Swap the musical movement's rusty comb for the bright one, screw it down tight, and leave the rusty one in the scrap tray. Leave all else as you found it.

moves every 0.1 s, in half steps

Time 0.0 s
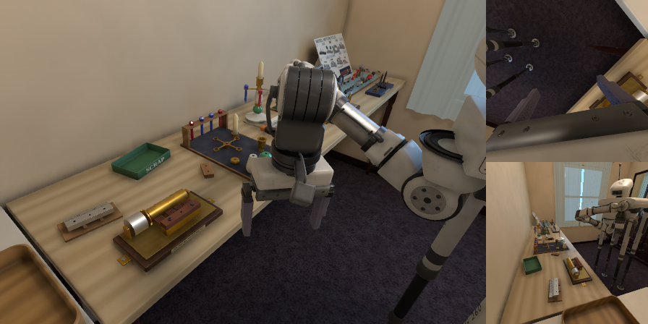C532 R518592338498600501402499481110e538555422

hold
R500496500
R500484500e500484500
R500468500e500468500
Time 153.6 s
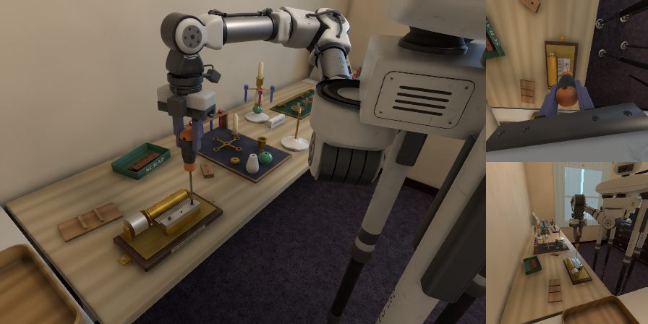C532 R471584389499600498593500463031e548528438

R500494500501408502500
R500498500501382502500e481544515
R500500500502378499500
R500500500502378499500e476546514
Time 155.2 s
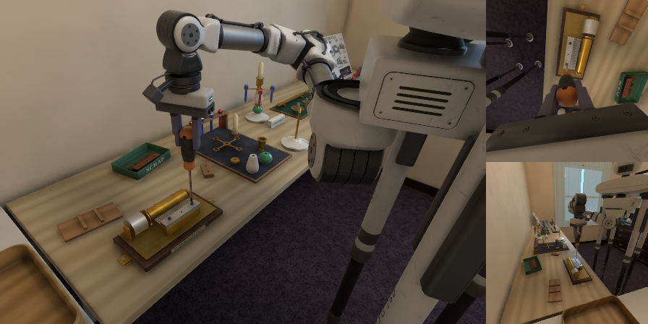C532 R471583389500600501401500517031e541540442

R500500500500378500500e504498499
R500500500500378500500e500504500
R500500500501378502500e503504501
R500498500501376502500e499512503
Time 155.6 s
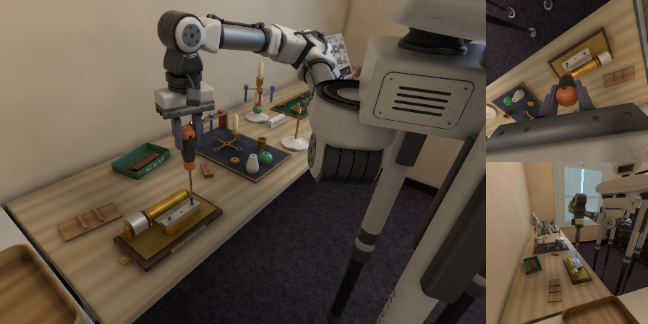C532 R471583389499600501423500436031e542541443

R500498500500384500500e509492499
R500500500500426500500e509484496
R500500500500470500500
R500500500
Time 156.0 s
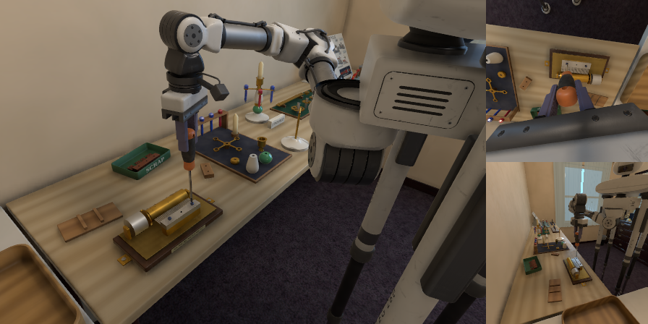C532 R471583389498600501469500405031e543540442

hold
hold
R503506501
R503510501500508500500
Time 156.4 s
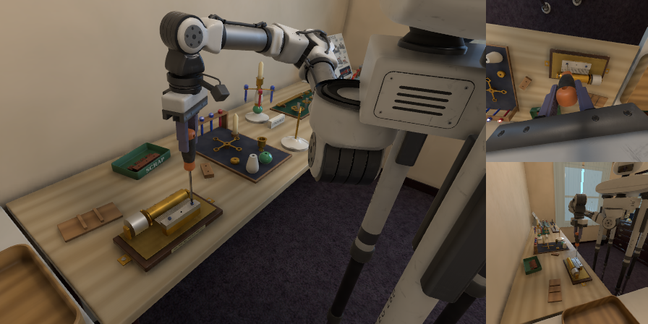C532 R471584389499600501469500405031e543540442

R501508502500548500500e510478493
R500504500500592500500e516448484
R500504500502618499500
R500504500502624499500e506464487
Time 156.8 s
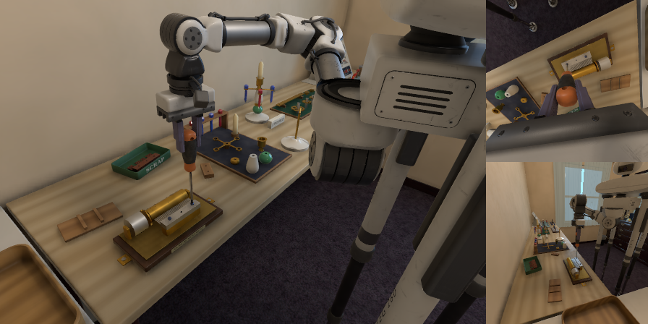C532 R472584389499600501418500442031e546533440

R498504501500624500500e499490496
R498504501500624500500e496496498
R498504501500624500500e496500501
R498504501500626500500e497500499
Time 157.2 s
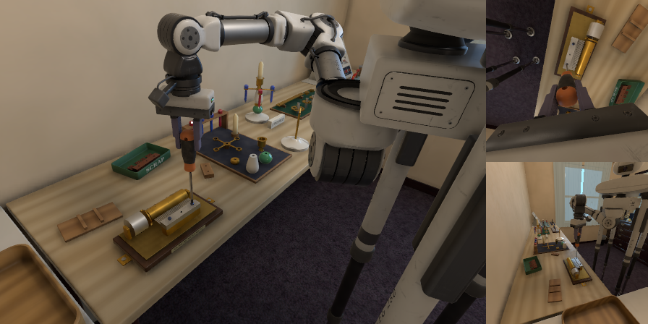C532 R472584389501600501403501525031e545531439

R498504501500626500500e498502501
R498504501500624500500e498504501
R500504500501624502500e502496496
R500504500501624502500e504502499
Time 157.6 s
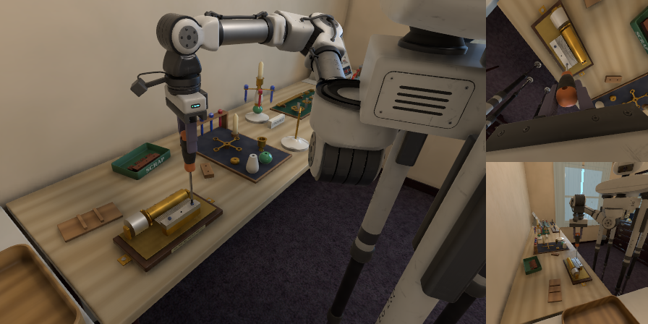C532 R472585389502600500458501591031e545531439

R498504501501624502500e503506501
R498504501500624500500e503502501
R498504501500624500500e506502501
R498504501501624502500e506502501
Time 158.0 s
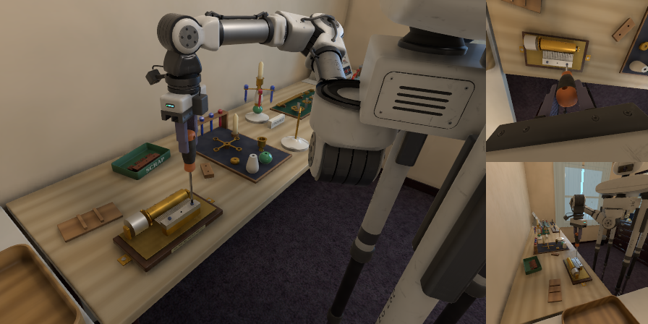C532 R471585389502600498542501591031e546531440

R498504501501624502500e506504501
R498504501501626502500e506504501
R500504500501626502500e506500498
R501504502501624502500e504504499
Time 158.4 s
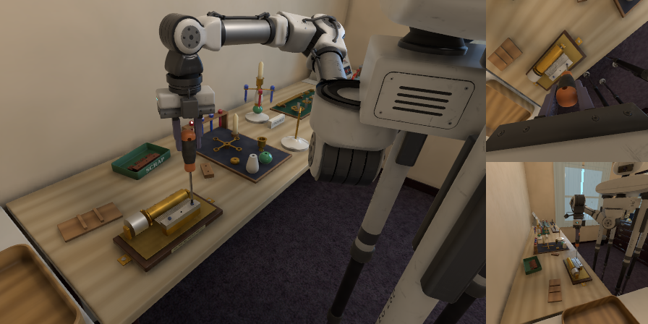C532 R472585389500600498597500526031e547531440

R499504503501624502500e509490496
R498504501500616500500e503496498
R498498501503576501500
R500494500503524501500
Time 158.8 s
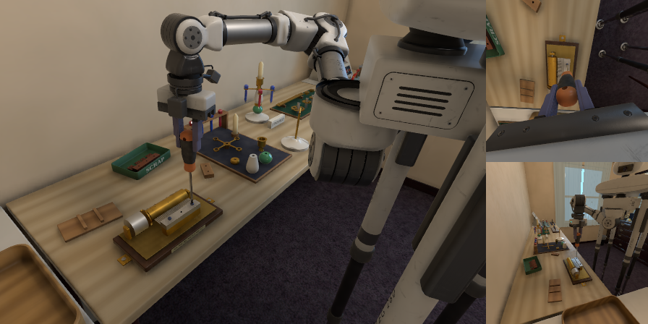C532 R471584389499600498592500462031e548531439

R501492502501458502500
R501494502501408502500e486540514
R498498501500382500500e480546516
R497500499502378499500
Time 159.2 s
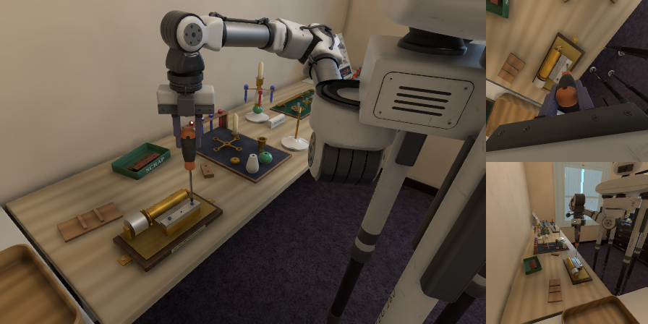C532 R471583390499600498597501524031e545537441

R499500498500378500500e481528508
R502500499500378500500e488516503
R503498501500378500500e496496498
R500500500500376500500e492500498
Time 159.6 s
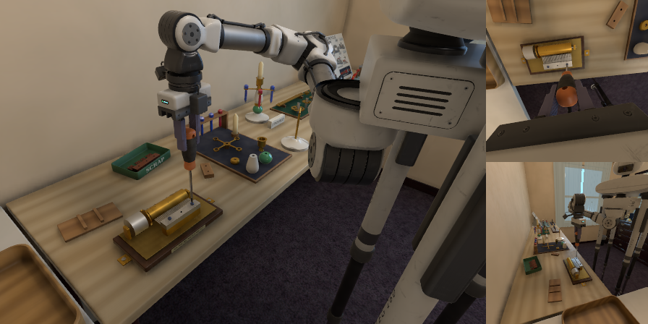C532 R471583390501600499544501590031e543541443

R500500500502376499500e494494499
R500500500501376502500e498492497
R500498500501378502500e496496498
R500500500500378500500e497498499
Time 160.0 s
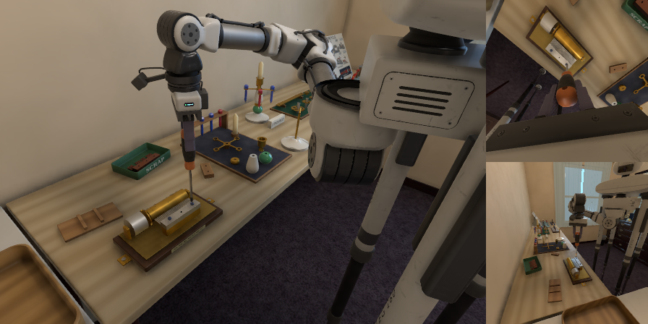C532 R471583390501600500460500591031e542540442

R499500498500378500500e497498499
R500500500500376500500e497500499
R500500500501376502500e502496499
R500500500501376502500e497504499
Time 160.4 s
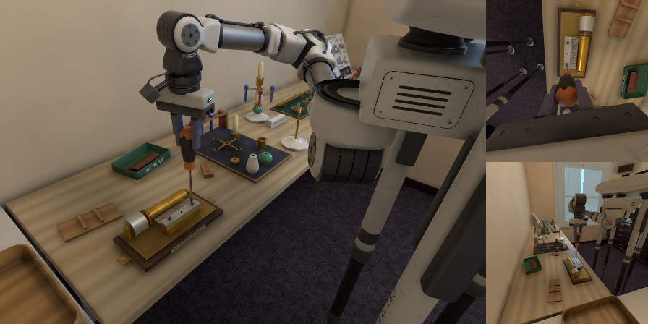C532 R471583390500600501404500528031e542540442

R500500500502378499500e500498500
R500500500500378500500e500504500
R500498500500378500500e503502501
R500498500500376500500e506502501
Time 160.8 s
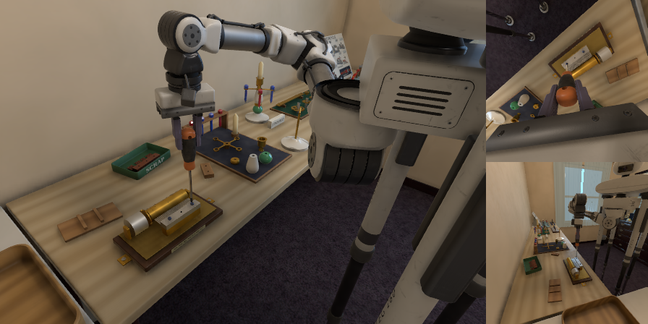C532 R471583389500600501417500444031e542541443

R500500500501376502500e503506501
R500500500501386502500e509496499
R500500500500426500500e508488497
R502498499500470500500
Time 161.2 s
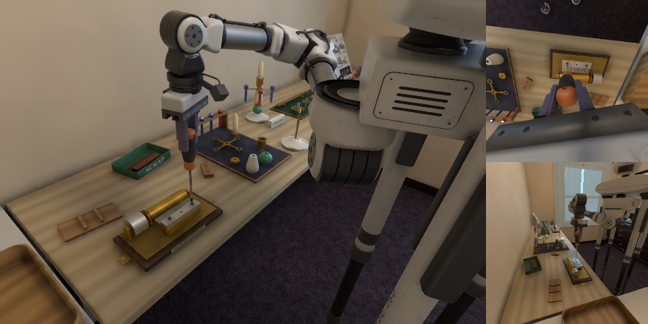C532 R471583389499600501468501405031e543540442

R500500500
R500500500500500500500
hold
R500506500
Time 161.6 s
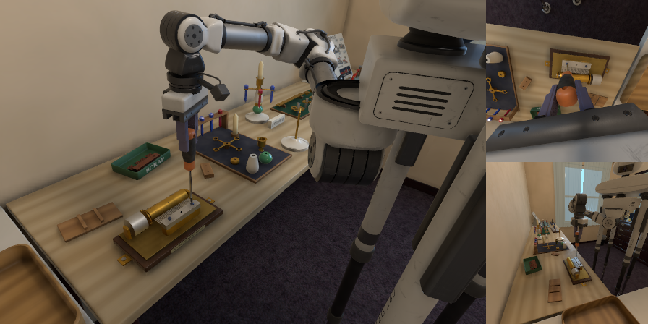C532 R471583389498600501469501405031e543540442

R501512502500508500500
R500510500500548500500e511478495
R500504500500592500500e513450484
R500504500500618500500
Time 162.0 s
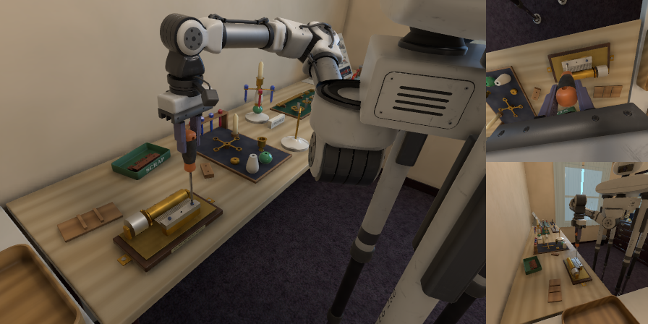C532 R472585389499600501433500426031e545536441

R500504500500624500500e506466487
R498504501500624500500e497490495
R498504501500624500500e496496498
R498504501500624500500e496502501
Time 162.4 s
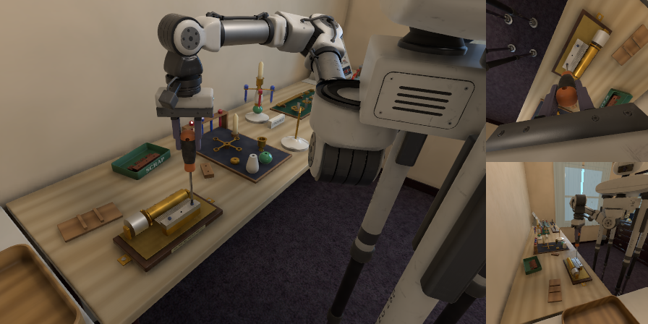C532 R472585389501600501400501504031e545531440

R498504501500624500500e501492497
R498504501500624500500e499498498
R498504501501626502500e501506502
R500504500501626502500e502502499
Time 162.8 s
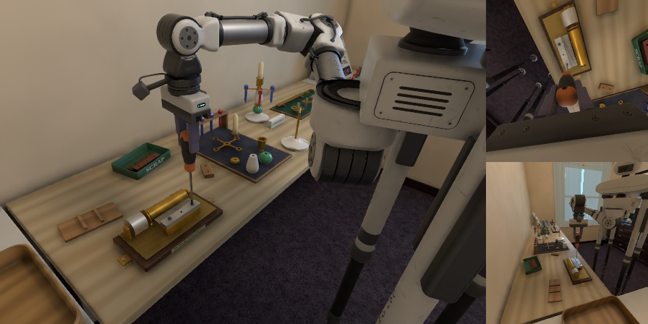C532 R472585389502600500439501579031e545531440

R498504501501624502500e501504502
R498504501501624502500e506496498
R498504501500624500500e504500499
R498504501501624502500e504508502
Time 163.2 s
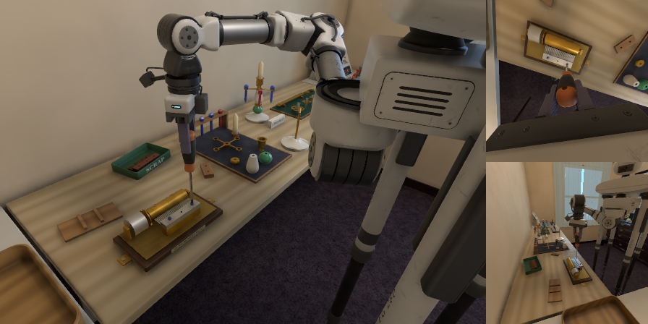C532 R471585389502600498521501598031e546531439

R499504503501624502500e506500498
R499506503501626502500e507502500
R499506503501626502500e504508502
R500506500503624501500e504500499
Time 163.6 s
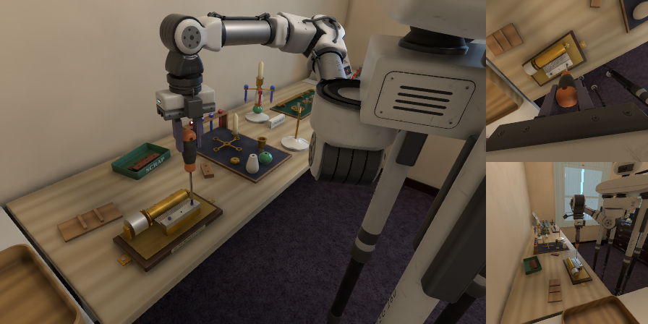C532 R472585390500600498589501546031e547532440

R498506501502624499500e503500501
R500506500500624500500
R500504500500616500500e506494498
R500500500503576501500e499506503
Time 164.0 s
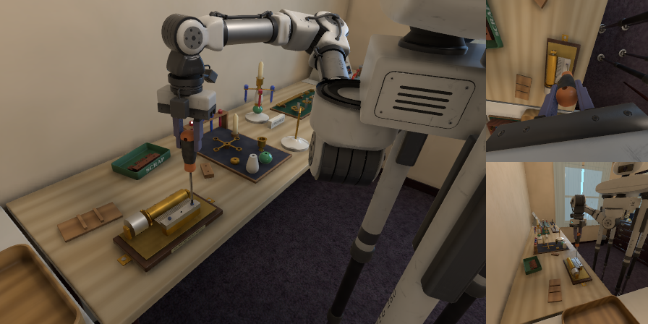C532 R472585389499600498594501467031e548530439

R498494501502524499500
R499492503500458500500
R501494502501408502500e488530511
R500498500501382502500e485538513
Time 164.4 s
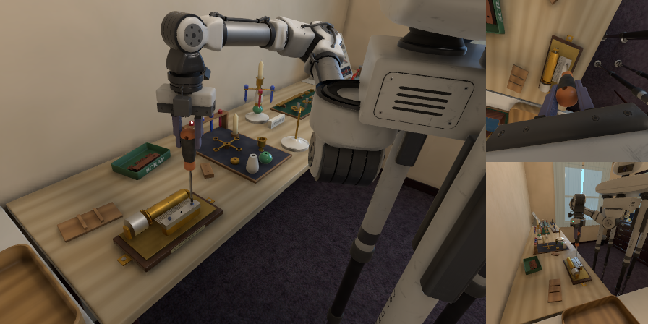C532 R472584390499600498600501503031e546535441

R500500500502378499500
R500500500502378499500e481528508
R500500500500378500500e488516503
R500498500500378500500e497496499
